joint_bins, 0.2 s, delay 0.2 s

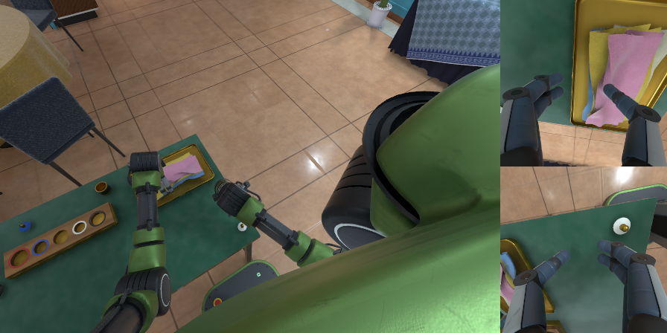R joints -24 -20 121 -21 -63 -149, 389 -126 94, 4 0 -100, -100 7 -4, 40, tips 0 -29 146, 12 28 147, -12 28 147. L joints -21 17 83 -13 -67 -157, 592 47 100, -9 0 -100, 100 1 -9, 59, tips 0 39 146, 12 -38 146, -12 -38 147. Torso joints 713. Base. Head -32 60. Camera 89 -36 902, 42 -26 -87, -53 -85 0

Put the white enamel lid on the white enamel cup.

119 116 133 120 128 146 81 128 128 128 128 128 128 128 128 128 128 137 109 129 134 130 121 128 128 128 128 128 128 128 128 128 128 128 128 128 128 128
